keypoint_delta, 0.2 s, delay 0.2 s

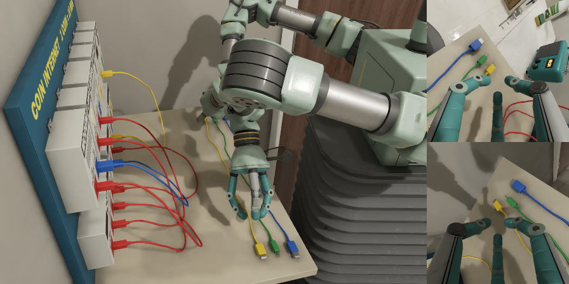R -21 589 986, -26 71 65, 26 70 -66, 28, tips 0 -22 146, 19 11 146, -19 11 146. L 89 576 533, 8 71 -70, 7 -70 -71, 29, tips 0 23 147, 20 -11 146, -19 -11 147. Base. Camera 1504, 0 58 81, 100 0 0

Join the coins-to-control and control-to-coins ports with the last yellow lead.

R490520515527501507516496511t500500500i500500500m500500500 L496532495527501506519495498t500500500i500500500m500501500 B500500500
